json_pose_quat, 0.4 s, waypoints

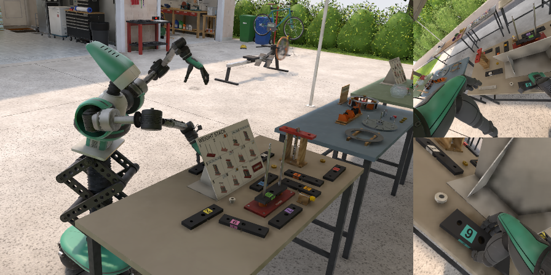R 567 21 16, 1 2 -100, 94 -35 0, 50, tips 16 14 124, 21 80 125, 4 79 126, -12 78 121, -28 88 110. L 459 232 416, 0 0 -100, -100 0 0, 96, tips 15 12 123, 21 -106 124, 4 -106 125, -13 -107 122, -28 -104 102. Base. Camera 855 -1803 907, -14 92 -37, 98 17 5
{"right": {"position": [0.567, 0.021, 0.016], "rotation": [0.007, -0.821, -0.570, -0.011], "gripper": 0.050, "thumb": [0.016, 0.014, 0.124], "index": [0.021, 0.080, 0.125], "middle": [0.004, 0.079, 0.126], "ring": [-0.012, 0.078, 0.121], "little": [-0.028, 0.088, 0.110]}, "left": {"position": [0.459, 0.232, 0.416], "rotation": [0.001, 0.708, -0.707, 0.000], "gripper": 0.096, "thumb": [0.015, 0.012, 0.123], "index": [0.021, -0.106, 0.124], "middle": [0.004, -0.106, 0.125], "ring": [-0.013, -0.107, 0.122], "little": [-0.028, -0.104, 0.102]}, "base": [0.000, 0.000, 0.000]}

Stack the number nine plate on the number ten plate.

{"right": {"position": [0.536, 0.063, 0.148], "rotation": [0.008, -0.729, -0.684, -0.011], "gripper": 0.035, "thumb": [0.017, 0.053, 0.113], "index": [0.021, 0.058, 0.121], "middle": [0.004, 0.066, 0.122], "ring": [-0.012, 0.073, 0.121]}, "left": {"position": [0.540, 0.332, 0.366], "rotation": [-0.002, 0.704, -0.710, 0.002]}}
